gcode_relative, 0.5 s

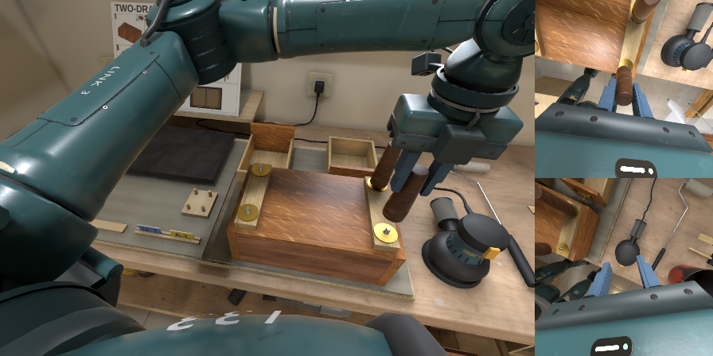R 534 -226 311, 18 24 -95, 79 -61 -1, 44. L 409 -41 287, 1 1 -100, 26 -96 -1, 27. Base. Head 26 45. Camera 102 35 541, 63 31 -71, 44 -90 0

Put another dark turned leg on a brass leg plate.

T2 G91 G1 X1.1 Y-5.4 Z-27.0 A0.0 B0.0 C0.0 S0.3
